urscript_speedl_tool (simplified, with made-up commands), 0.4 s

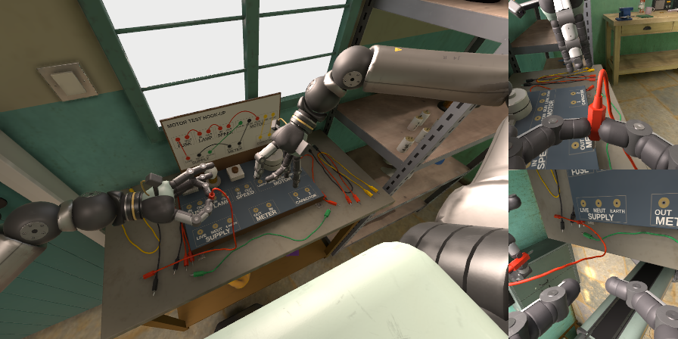R 28 405 328, -54 75 -39, 72 65 25, 22, tips 0 -21 145, 23 102 129, 0 19 147, -23 102 129. L -101 407 263, 94 22 28, 26 12 -96, 5, tips 0 14 130, 23 -78 145, 0 -9 131, -23 -78 145. Base. Head -24 49. Camera 662, 0 76 65, 100 0 0

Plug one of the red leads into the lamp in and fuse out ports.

right: speedl(in_tool([0.000, 0.001, 0.000, 0.00, 0.00, 0.00]), a=5)
right: rq_move(210)
right: set_thumb([0.000, 0.000, 0.000])
right: set_index([0.000, 0.000, 0.000])
right: set_middle([0.000, 0.000, 0.000])
right: set_ring([0.000, 0.000, 0.000])
left: speedl(in_tool([-0.063, 0.007, 0.028, 0.00, 0.00, 0.00]), a=5)
left: rq_move(255)
left: set_thumb([0.000, 0.000, 0.000])
left: set_index([0.000, 0.000, 0.000])
left: set_middle([0.000, 0.000, 0.000])
left: set_ring([0.000, 0.000, 0.000])
set_base([0.000, 0.000, 0.000])
set_head([0.00, 0.00])
